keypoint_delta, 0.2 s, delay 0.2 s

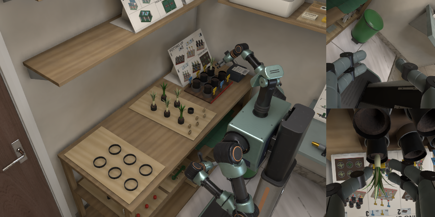R 407 1249 1867, -49 78 38, -62 -2 -78, 24, tips 0 -21 146, 12 20 147, -12 19 146. L 290 1395 1086, 59 53 61, 77 -60 -21, 44, tips 0 31 145, 12 -30 147, -12 -30 147. Base. Camera 1409, 0 67 74, 100 0 0

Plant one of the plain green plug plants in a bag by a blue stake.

R460504435496503492499504479t500501500i500500500m500500500 L500500500503498500496503501t500500500i500499500m500499500 B500500500
